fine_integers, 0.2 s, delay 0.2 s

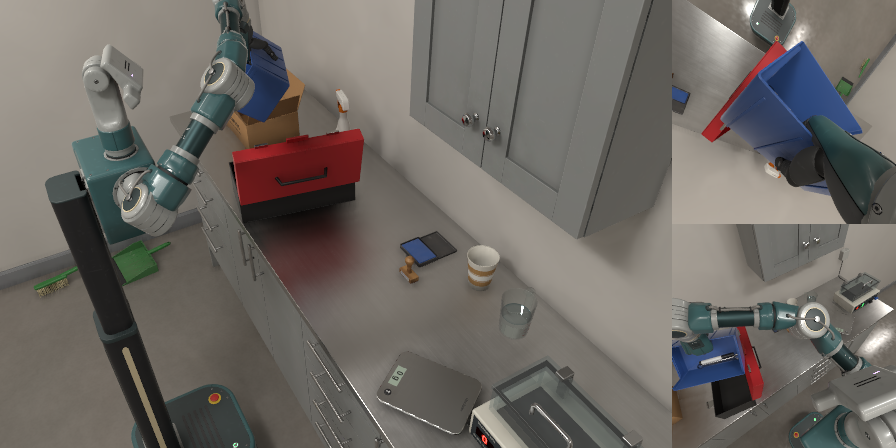R 550 217 1460, 85 -4 -53, -51 20 -83, 0, tips 16 43 122, 20 55 124, 4 54 125, -13 54 121, -27 53 109. Camera -52 -1338 2180, 35 69 -63, 88 -47 -4
55007,21681,145982,-14063,17580,-8197,0,1603,4266,12191,2008,5526,12389,367,5443,12529,-1263,5438,12141,-2693,5287,10881

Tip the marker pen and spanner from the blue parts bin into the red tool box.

54828,21503,146023,-14158,17674,-8135,0,1888,6925,10713,1973,4379,11902,486,4119,11811,-1232,5323,12062,-2689,5274,10878
